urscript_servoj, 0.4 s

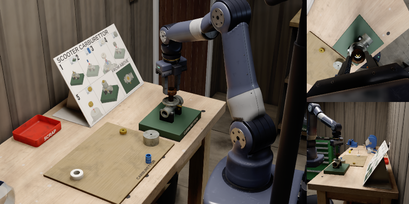R joints 35 28 86 0 67 1, 420 -252 155, 0 0 -100, -58 -81 0, 42. Torso joints 526. Base. Camera -122 1259 1017, 33 -80 -50, -93 -38 0
servoj([0.6105, 0.4811, 1.4924, -0.0033, 1.1709, 0.0089])
rq_move(157)
set_torso([0.526])
set_base([0.000, 0.000, 0.0000])

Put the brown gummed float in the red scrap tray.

servoj([0.5462, 0.4844, 1.4211, 0.0258, 1.2092, 0.0142])
rq_move(169)
set_base([0.000, 0.000, -0.0003])
